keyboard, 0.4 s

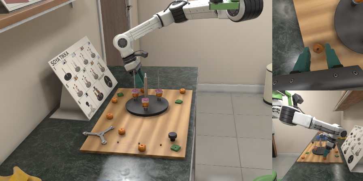R -8 613 1465, 38 92 -11, -27 0 -96, 39. Base. Camera 1494, -2 41 91, 100 6 0

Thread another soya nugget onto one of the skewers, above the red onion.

> f25
